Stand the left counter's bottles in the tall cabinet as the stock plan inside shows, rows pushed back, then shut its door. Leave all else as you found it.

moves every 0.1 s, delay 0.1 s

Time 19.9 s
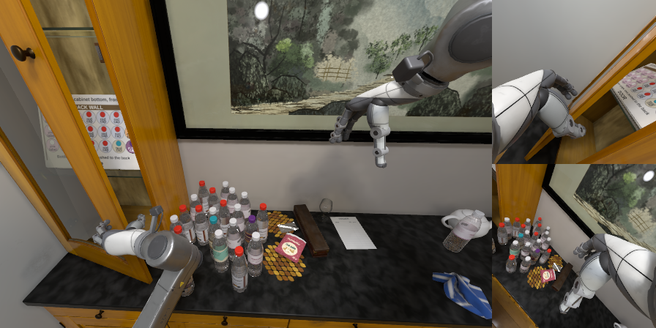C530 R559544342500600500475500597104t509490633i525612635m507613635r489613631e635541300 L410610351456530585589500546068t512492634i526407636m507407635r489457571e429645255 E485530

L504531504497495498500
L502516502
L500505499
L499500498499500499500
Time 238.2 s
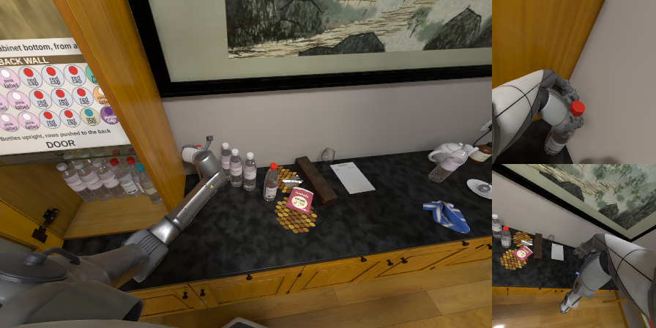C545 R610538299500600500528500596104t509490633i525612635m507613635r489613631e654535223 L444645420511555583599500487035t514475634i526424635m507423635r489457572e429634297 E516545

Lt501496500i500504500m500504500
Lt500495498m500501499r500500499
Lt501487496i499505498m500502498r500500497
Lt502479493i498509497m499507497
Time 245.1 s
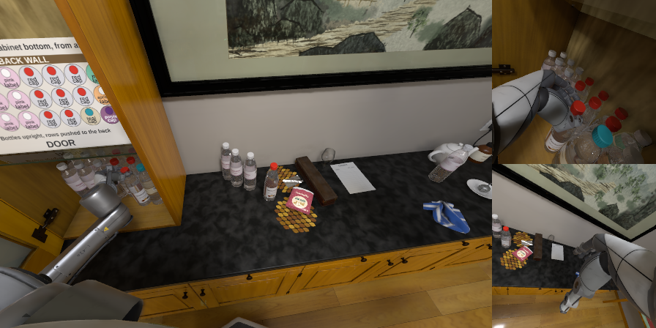C545 R610538299500600500528500596104t509490633i525612635m507613635r489613631e654535224 L377641380519553582598497479031t515473634i526425635m507427634r488453560e376620247 E516545

Lt500503500i499498500r501502508
Lr500501506
Lm500499500
Lr500500502
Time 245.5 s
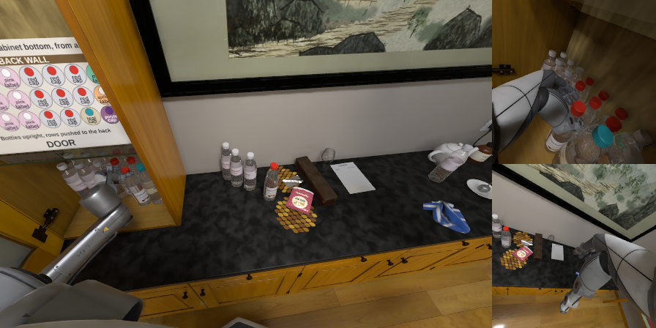C545 R610538299500600500528500596104t509490633i525612635m507613635r489613631e654535224 L377641380519553582598497479039t514478634i525421636m507422635r489456569e376620247 E516545

Lr500500501
hold
hold
Lr500500501
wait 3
L501497489
L503494479
L511493471e500498477
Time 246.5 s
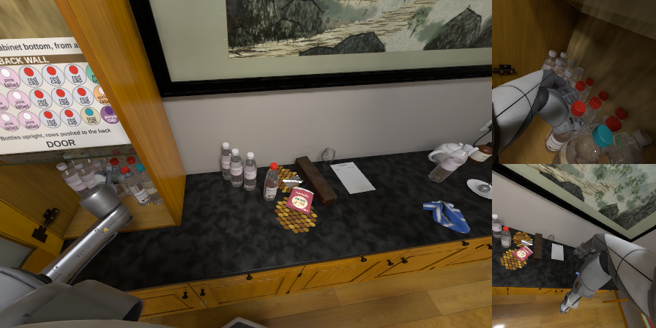C545 R610538299500600500528500596104t509490633i525612635m507613635r489613631e654535223 L378641378519553582598497479040t514478634i525421636m507421635r489456572e376620245 E516545

L520494468500500500500e504501476
L530497466e511507476
L539498467e516511478
L544499469500500500500e520513481
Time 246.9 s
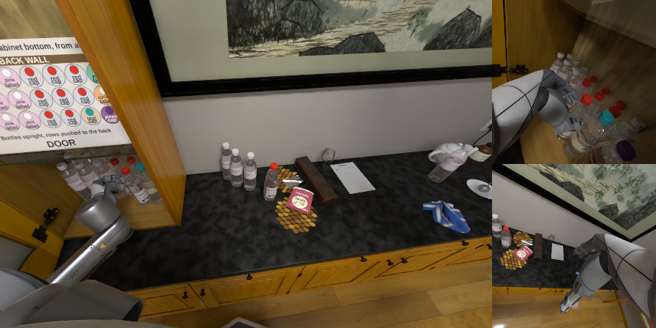C545 R610538299500600500528500596104t509490633i525612635m507613635r489613631e655535224 L386639365519554582598497479040t514478634i525421636m507421635r489456572e378620235 E516545

L546499472e522514484
L547500473e524516487
L547500474e526517489
L548500477500501500500e528517493
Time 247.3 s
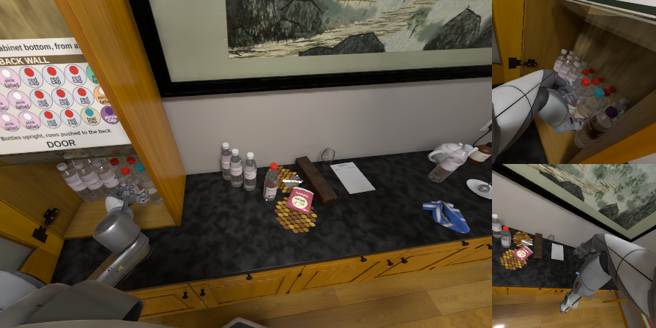C545 R610538299500600500528500596104t509490633i525612635m507613635r489613631e654535224 L405638353518554582598498480040t514478634i525421636m507421635r489456572e387627227 E516545

L550500482e530517497
L550499488500501500500e532518504
L550499494500502500500e532519510
L551499501500503500500e533520517
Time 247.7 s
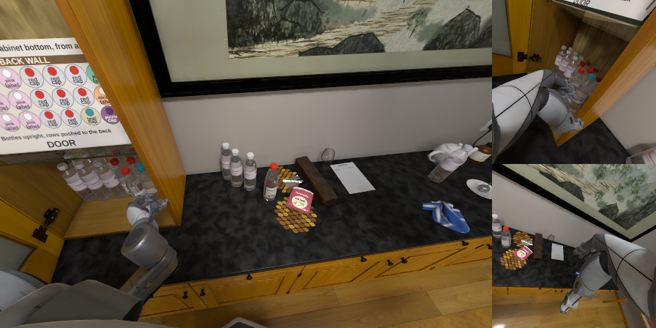C545 R610538299500600500528500596104t509490633i525612635m507613635r489613631e654535224 L426638345518554582598498480040t514478634i525421636m507421635r489456572e400634226 E516545

L551498507500503500500e535520524
L551498512500503500500e536518529
L551498515500503500500e537516531
L550498517500503500500e534512533
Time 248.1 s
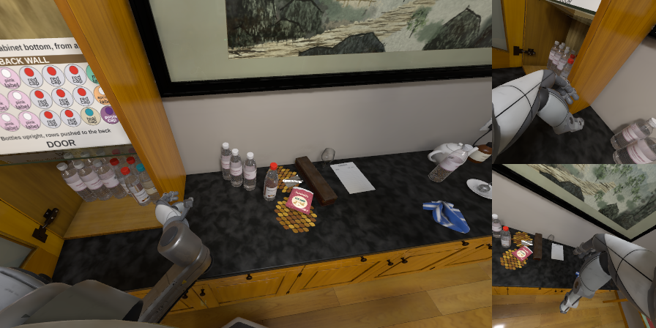C545 R610538299500600500528500596104t509490633i525612635m507613635r489613631e654535224 L448638347520554582597499477040t514478634i525421636m507421635r489456572e415643235 E516545

L549497518500504500500e524508542
L548497518500504500500e520505545
L547497519500503499500e519502548
L547497519500503499500e525500544
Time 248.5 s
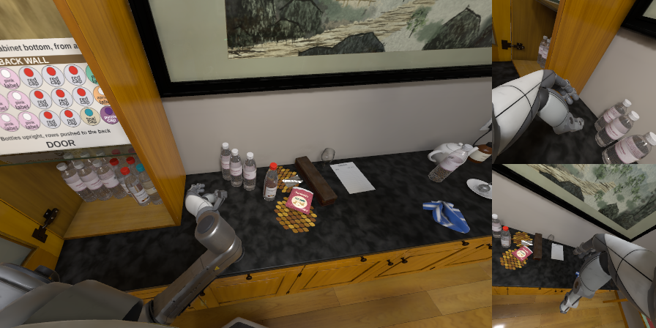C545 R610538299500600500528500596104t509490633i525612635m507613635r489613631e654535224 L469637355523554581596500473040t514478634i525421636m507421635r489456572e427647252 E516545

L548497519499504500500e532500535
L548497518499504500500e537498529
L548497518500503500500e538496527
L548497518500503500500e538494526
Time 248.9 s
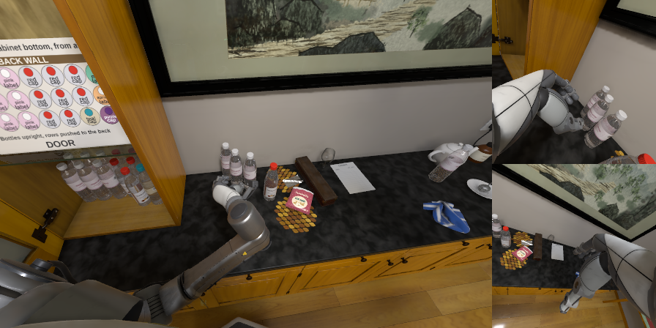C545 R610538299500600500528500596104t509490633i525612635m507613635r489613631e654534223 L491636363526554580595500469040t514478634i525421636m507421635r489456572e441646267 E516545

L547497518500504500500e537492525
L546496518e536490524
L544496517500503499500e535488522
L537497514500503499500e526488522
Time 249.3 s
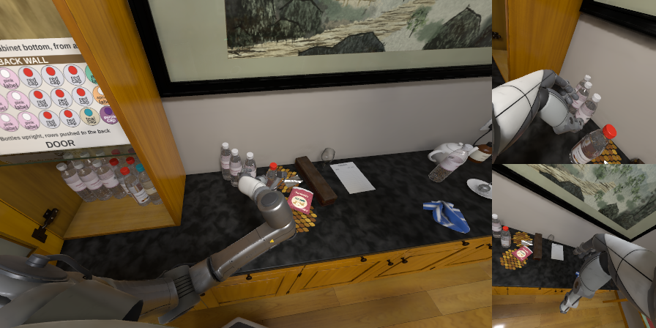C545 R610538299500600500528500596104t509490633i525612635m507613635r489613631e654534224 L512635372529554579594500465040t514478634i525421635m507421635r489456572e456643278 E516545

L528498510500503500500e514489525
L514499505e505492518
Le501496508
L498499499
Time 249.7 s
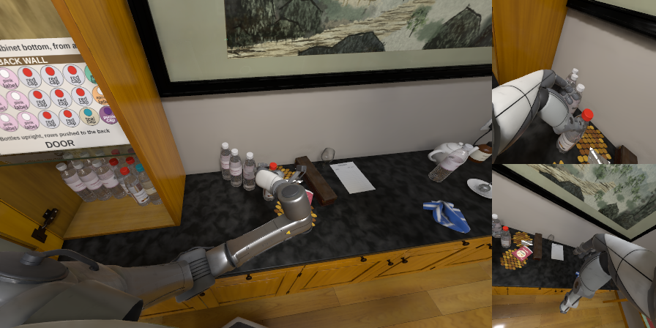C545 R610538299500600500528500596104t509490633i525612635m507613635r489613631e653534223 L525634376531554578593501463040t514478634i525421636m507421635r489456572e463639287 E516545

hold
hold
hold
L498499500
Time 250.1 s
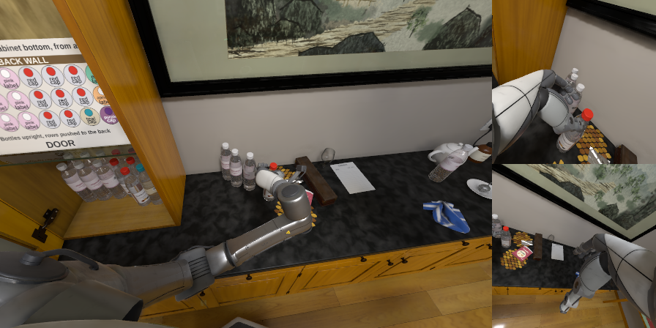C545 R610538299500600500528500596104t509490633i525612635m507613635r489613631e654534223 L525634376532554578593500462040t514478634i525421636m507421635r489456572e463639287 E516545

hold
hold
hold
L501507509
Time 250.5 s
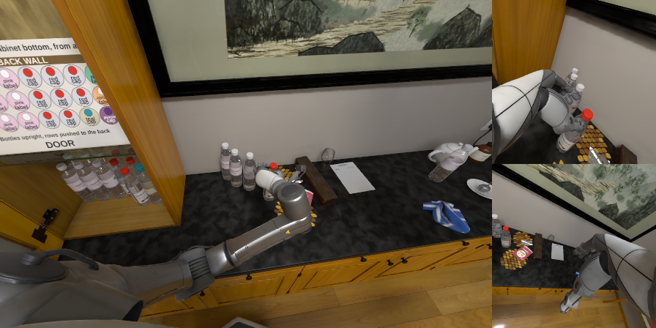C545 R610538299500600500528500596104t509490633i525612635m507613635r489613631e653534223 L525634376532554578593500462040t514478634i525421636m507421635r489456572e463639287 E516545

L504516520
L505520526
L505520526t500498500i500502500m500501500
L504515520t500497500
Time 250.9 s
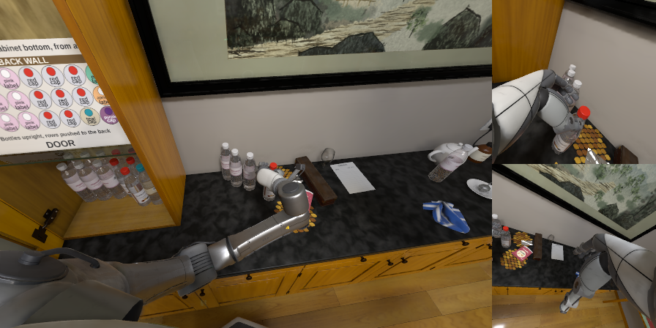C545 R610538299500600500528500596104t509490633i525612635m507613635r489613631e654534224 L527640384532554578593500462040t514478634i525421635m507421635r489456572e465637290 E516545

L502509512t501489498i500505499m500505499r500500498
L499504505t500499500i500501500m500501500r500501500
hold
Lr500500501
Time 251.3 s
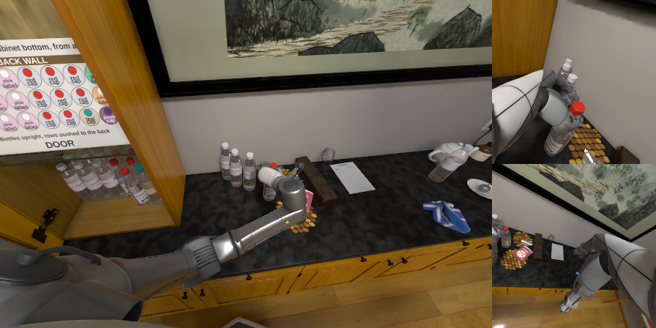C545 R610538299500600500528500596104t509490633i525612635m507613635r489613631e653534223 L528645390532554578593500462030t515471633i525425635m507425635r489456571e467635293 E516545

Lt500501500i500501500m500501500
Lt501496500i500505500m500505500
Lt501492500i500508500m500508500
Lt502490500i500505500m500509500
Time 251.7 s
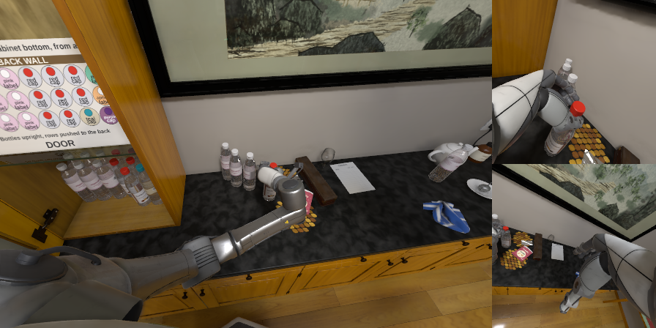C545 R610538299500600500528500596104t509490633i525612635m507613635r489613631e653534223 L528645390532554578593500462032t515474634i525425635m507425635r489457571e467635293 E516545

Lt500502500m500504500
L499499499t500499499m500499500
Lt501491497i499507498m500502498r500500499
Lt502480495i499510497m500507497r500500497
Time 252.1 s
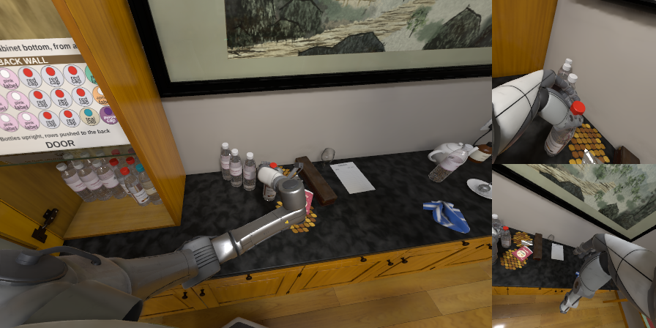C545 R610538299500600500528500596104t509490633i525612635m507613635r489613631e653534223 L528645390532554578593500462026t515472634i526429636m507431635r489456571e467635293 E516545

Lt502476493i499513496m499510496
L499496499t502477493r500500497
L499493499t502478493i498513496r500500497e500498505
L499490499t502478493m500508497r500500497
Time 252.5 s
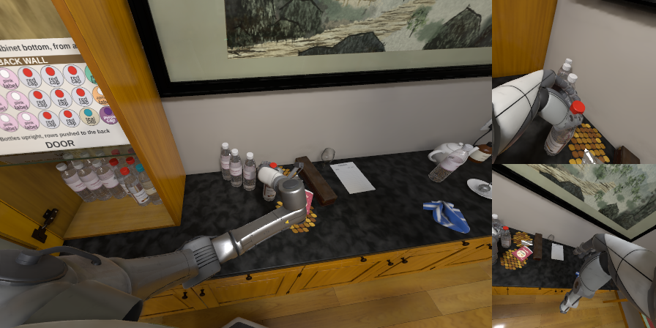C545 R610538299500600500528500596104t509490633i525612635m507613635r489613631e653534223 L528645390532555578593500462022t515469634i526430635m506433634r489456568e467635293 E516545

L498489499t502478493r500500497
L498492498t502478493r500499497
L498495498t502478493r500499497
L499496498t502478493r500499497
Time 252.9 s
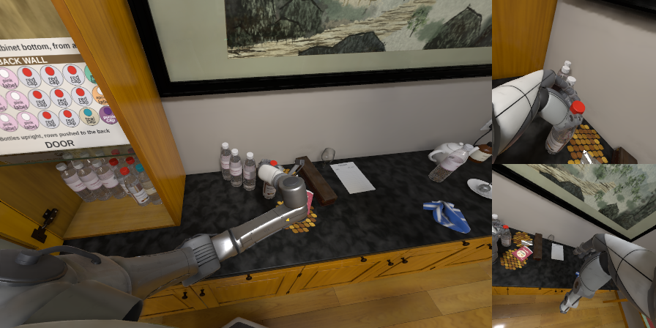C545 R610538299500600500528500596104t509490633i525612635m507613635r489613631e653534223 L528642390532554578593500462022t515470634i526430635m507433634r489456564e466635294 E516545

Lt502478493r500499497
Lt502478493
L498498499t502478493r500499498
Lt502478493r500499499
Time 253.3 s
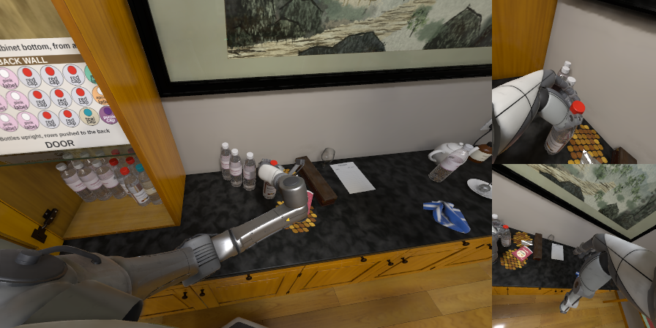C545 R610538299500600500528500596104t509490633i525612635m507613635r489613631e653534223 L528642390532554578593500462022t515469634i526430635m507433634r489455561e467635294 E516545

L497498499t502478493
Lt501478493r500499500
Lt501478493
Lt501478493
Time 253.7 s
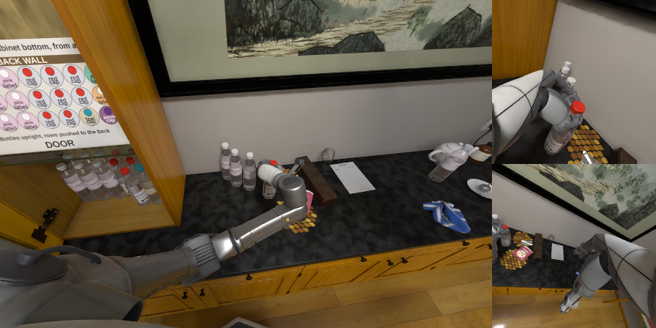C545 R610538299500600500528500596104t509490633i525612635m507613635r489613631e653534223 L528642390532554578593500462022t515470634i526430635m507433634r489453560e466635294 E516545

Lt501478493
L493497495500499500500t501478493
L482497489500498499500t501478493
L468497483500497499500t501478493
